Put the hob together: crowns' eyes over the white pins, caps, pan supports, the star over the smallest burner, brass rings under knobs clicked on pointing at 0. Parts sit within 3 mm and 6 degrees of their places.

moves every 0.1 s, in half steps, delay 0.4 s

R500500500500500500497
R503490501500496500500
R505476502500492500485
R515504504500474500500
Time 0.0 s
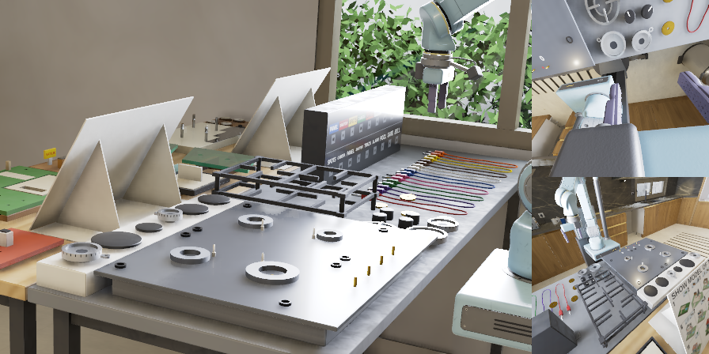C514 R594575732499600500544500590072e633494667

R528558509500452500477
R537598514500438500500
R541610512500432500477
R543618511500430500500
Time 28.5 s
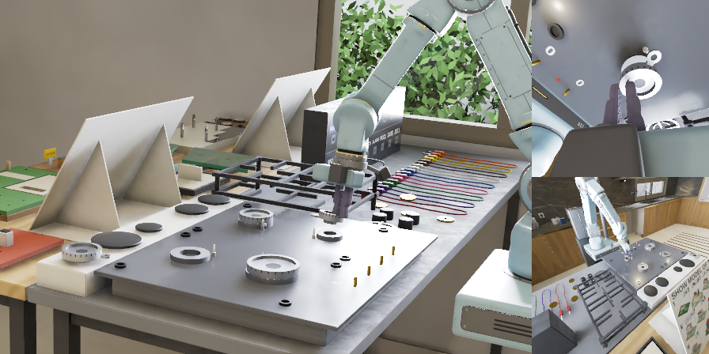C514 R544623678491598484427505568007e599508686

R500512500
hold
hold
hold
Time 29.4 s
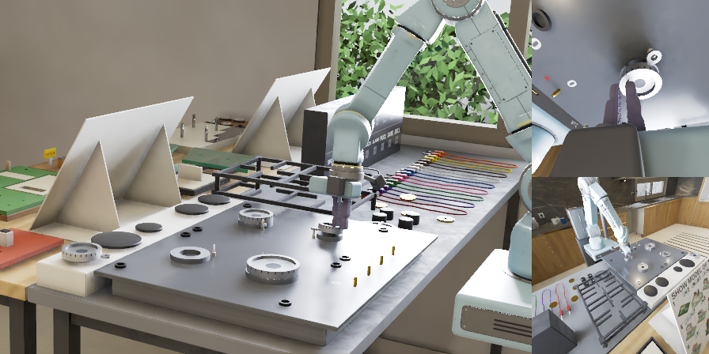C514 R544628678496599485424507565007e594512688

R504496498
R502482499
R495462503
R473456519502502499500
R440464541505504497500
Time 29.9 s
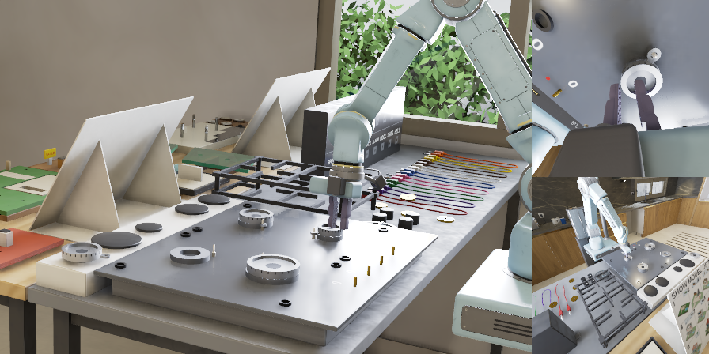C514 R544628678496599484424507564018e594512688

R413476555507506497500
R402480565507508497500
R398484569506508499500
R396492570506508499500
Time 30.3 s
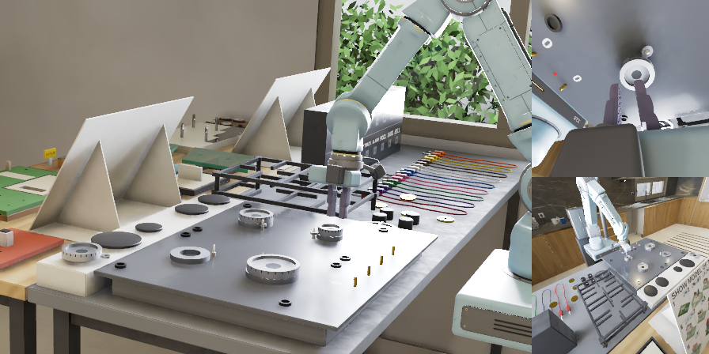C514 R542621679496599485424507565018e597509686

R397500567507508497500
R399506567508508498500
R400510564508508498500
R410514559508506498500
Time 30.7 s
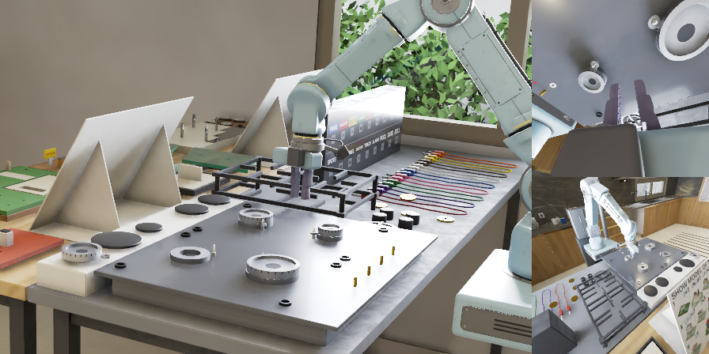C514 R522617693497599490428505569018e588517690

R419516553506504499500
R429518546504504500500
R437518540504504498500
R445516534504504498500
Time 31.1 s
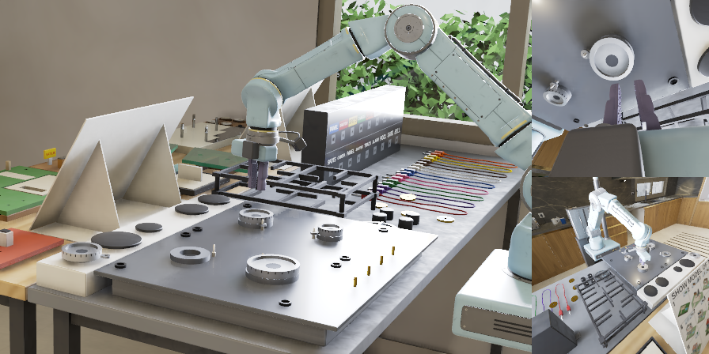C514 R499617707499600495432503574018e572532693

R455514527
R470508521503502501500
hold
R496500502
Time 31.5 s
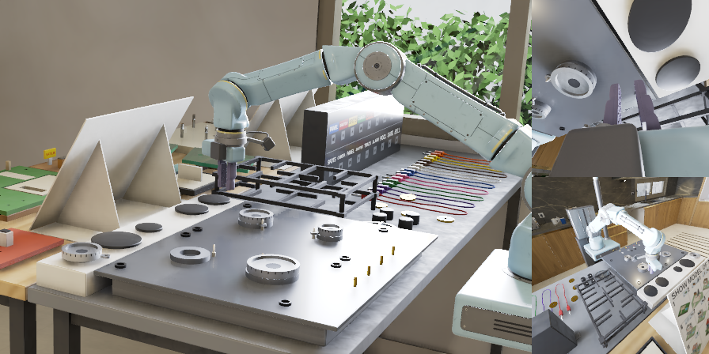C514 R483620717500600498435501576018e559552695

hold
hold
B500501500
B500506500
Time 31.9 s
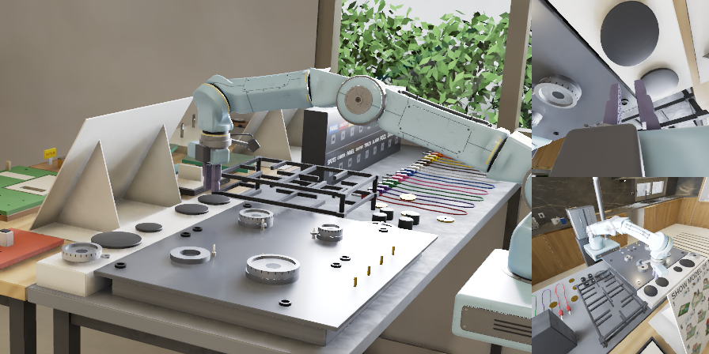C514 R477623722500600500436500577018e553566694

B500515500
B500525500
B500533500
B500540500
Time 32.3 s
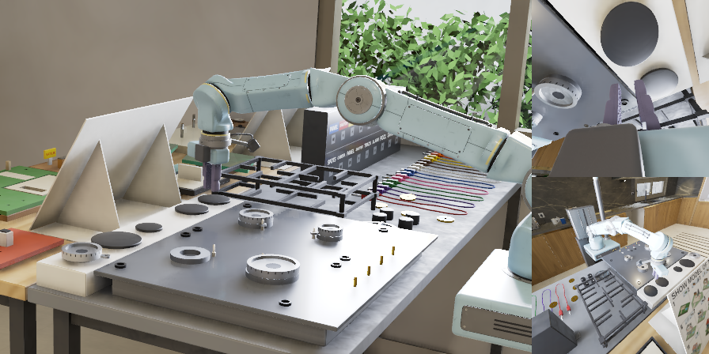C514 R477623721500600500436500577018e553566694

B500547500
B499554500
B499559499
B500562499
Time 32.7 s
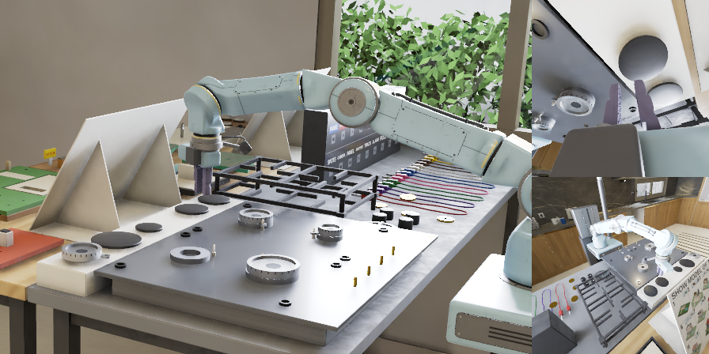C514 R471623711500600500436500577018e549566685

R499502503 B500565500
B500565500
B500566500
B499566500
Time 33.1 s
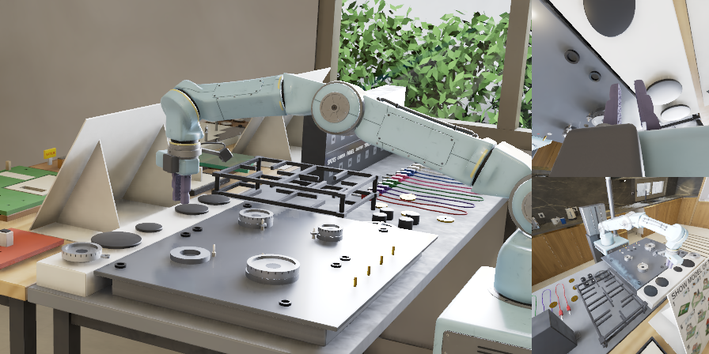C514 R461622689500600500436500577018e539566665

B499565500
B500562500
B500557499
B500551499
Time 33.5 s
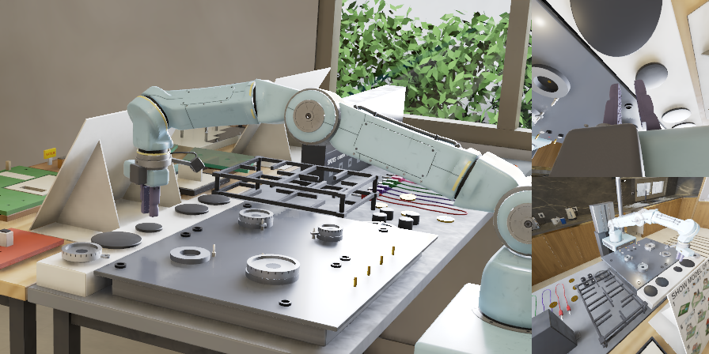C514 R448623664500600500436500577018e526566639

B500545500
B500537500
B500531500
B499522500
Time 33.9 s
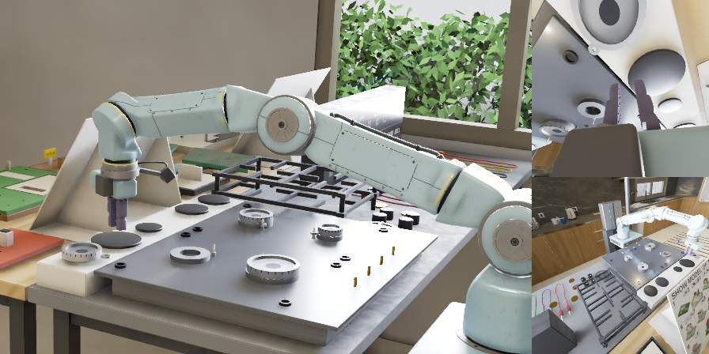C514 R437623640500600500436500577018e514566614

B500513500
hold
hold
hold
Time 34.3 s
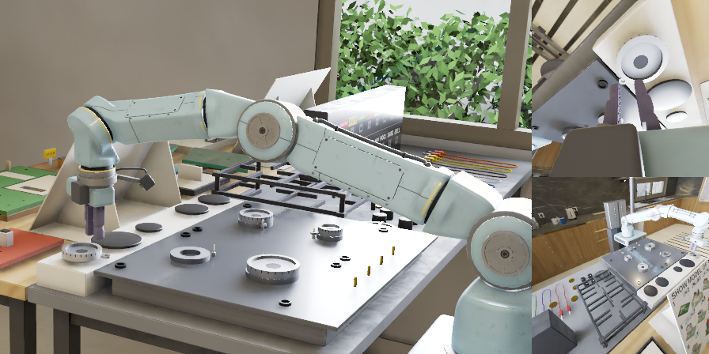C514 R430623626500600500436500577018e507566599

hold
hold
hold
hold
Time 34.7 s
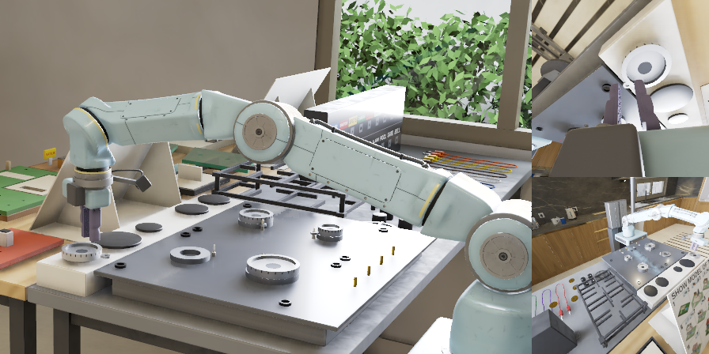C514 R429623624500600500436500577018e505566596

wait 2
R497518499
R495536498
R495540498
R497530499
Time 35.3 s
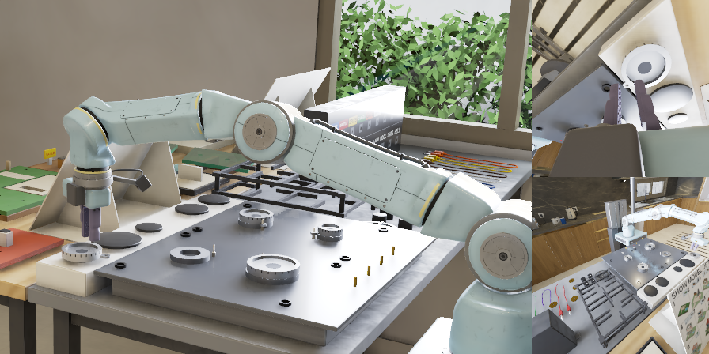C514 R429623624500600500436500577018e505566596

R500516500
hold
hold
R500500500500502500482
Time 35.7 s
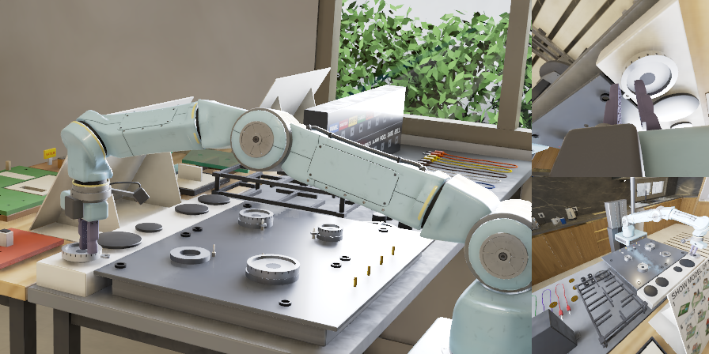C514 R428629624500600500436500577018e504569596

hold
R500500500500500500500
hold
hold
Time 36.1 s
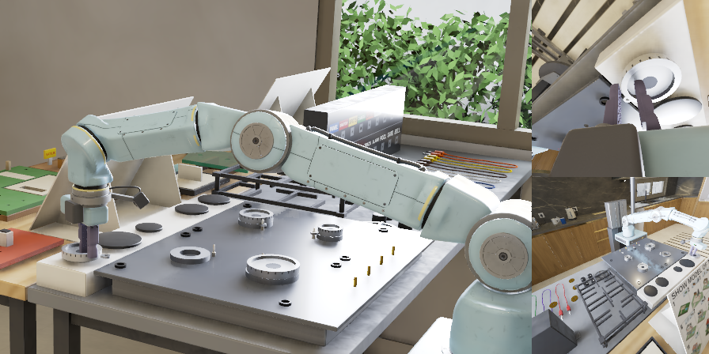C514 R428631624500600500437500577018e504570596

hold
hold
hold
R504476500
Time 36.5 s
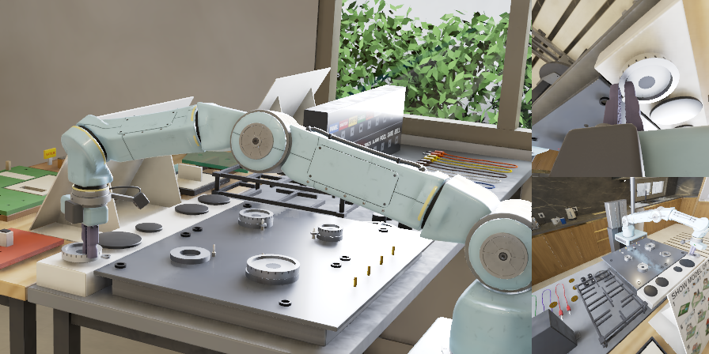C514 R428631624500600500437500578006e504570596

R510454502500498500500
R530452508500492500500
R551464514500486500500
R562470515500484500500
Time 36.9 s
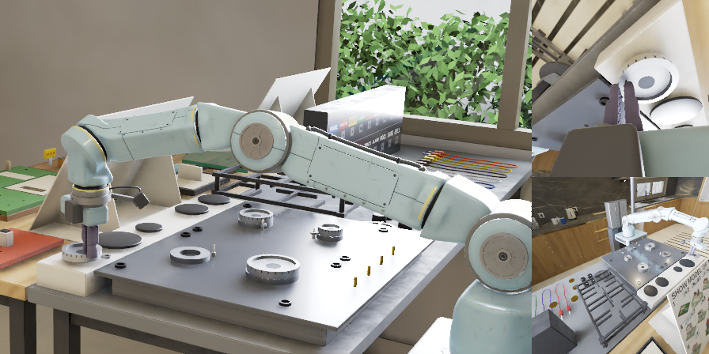C514 R428630624500600500437500578005e504570596

R573476515500482500500
R588482519500478500500
R601484524500476500500
R613490525500472500500
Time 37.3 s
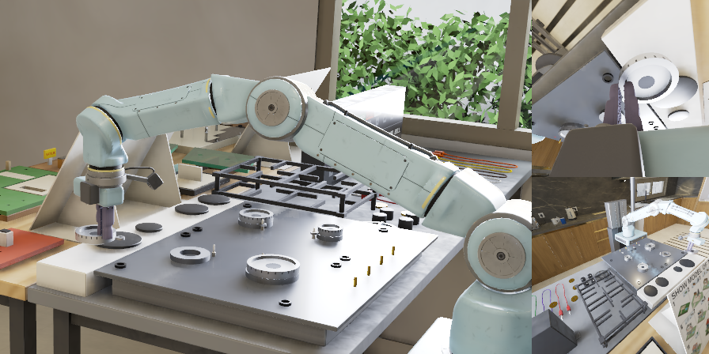C514 R436621626500600500431500573005e510557598

R615498524499470498500
R608506523497474499500
R591514520498480501500
R559522513500488500500
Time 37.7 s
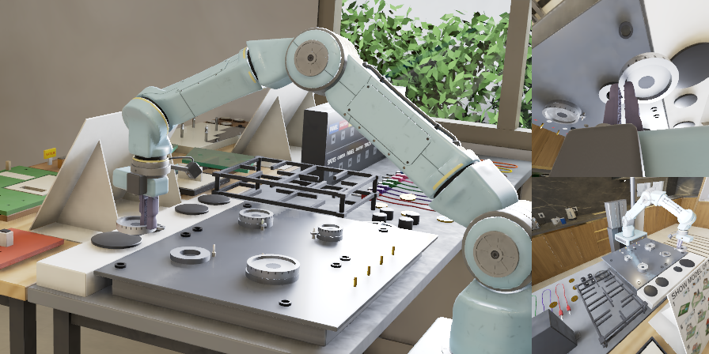C514 R456618630500600500420499560005e525538603

R527524505
R507516501
R503504501
hold
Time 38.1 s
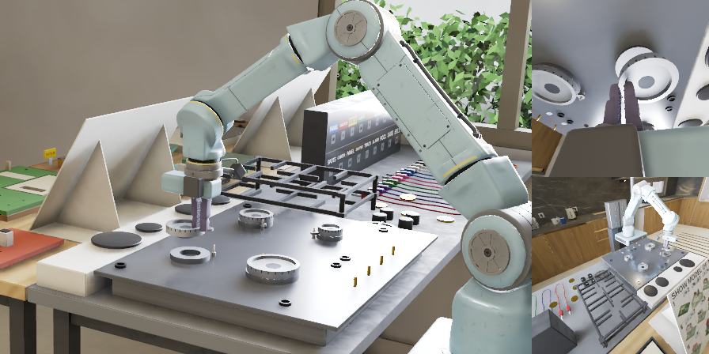C514 R478620635499600500411499545005e540526608

hold
hold
R500500500500498500500
hold
hold
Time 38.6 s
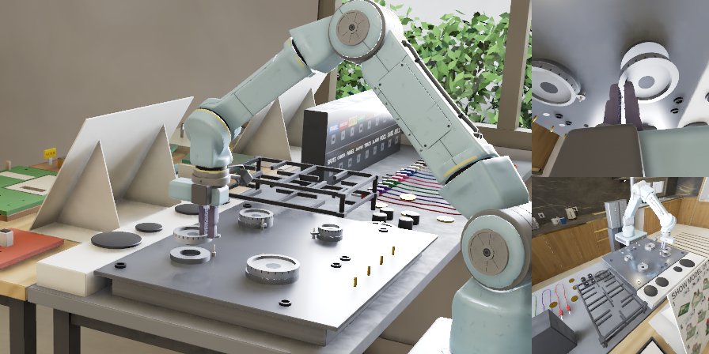C514 R480622636500600500410500544005e542526609

hold
R496510500500504500500
R491520500
R493524499500502500500
R498522501
R501520502
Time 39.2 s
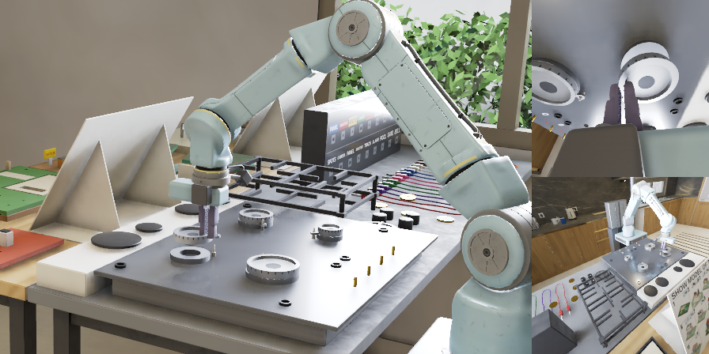C514 R480623636500600500410500543005e542526609

R500518500
R502510499
hold
R500502500
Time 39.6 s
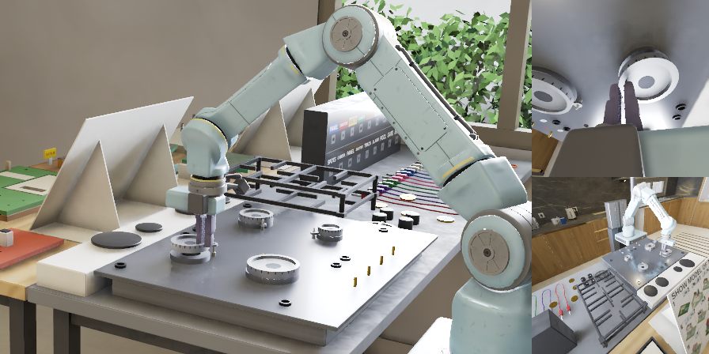C514 R478627636500600500411500545005e539529610

hold
R500502500500500500512
hold
hold
hold
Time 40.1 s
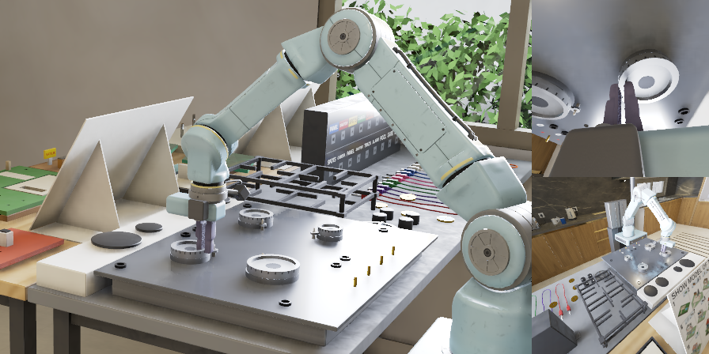C514 R479630636500600500411500545005e539530611

hold
R504498498
R505492497
R501472502502500499500
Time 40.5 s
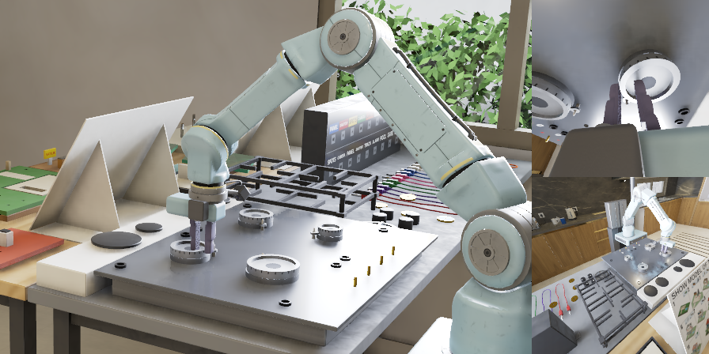C514 R479630636500600500411500545018e539530611

R491456509504500498518
R467460528509498496500
R446472549514498491533
R435484559517496490500
R434490561520496491527
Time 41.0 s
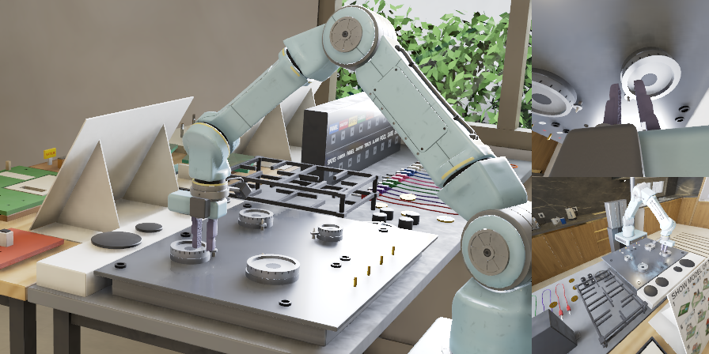C514 R479627636500600500411500545018e540528610

R434498561520496491500
R434506561520496491512
R441508554516496492500
R451510542513496494500
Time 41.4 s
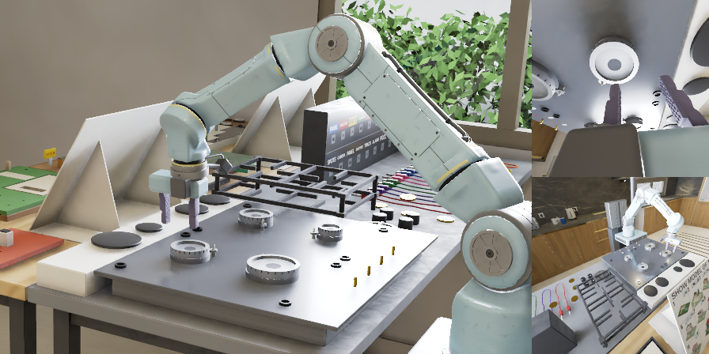C514 R469620645505599510410500543053e532534608

R459512536512498497500
R462514533512498497500
R472520524507498497500
R483526515505498497500
